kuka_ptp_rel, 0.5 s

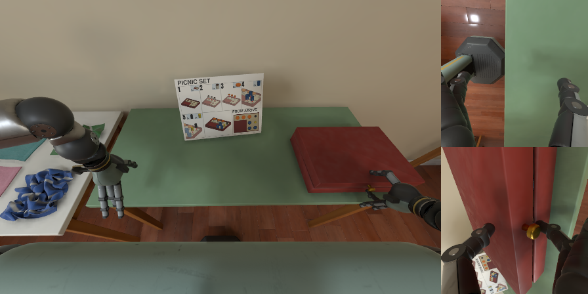R joints 112 134 -126 116 -32 -5 -116, 365 -583 97, 74 -2 -67, -67 1 -74, 60, tips 0 -39 145, 23 102 130, 0 38 147, -23 95 136. L joints 116 73 -122 140 -80 0 -25, 337 322 153, -1 1 -100, 100 0 -1, 126, tips 0 76 144, 23 -103 129, 0 -74 146, -23 -103 129. Torso joints 774. Base. Head 0 54. Camera 125 -1 671, 58 0 -81, 0 -100 0

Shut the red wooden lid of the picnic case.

R: PTP_REL {A1 0.28, A2 -0.08, A3 -1.51, A4 -0.74, A5 1.20, A6 0.13, A7 -0.86}
R: GRIP(57.3)
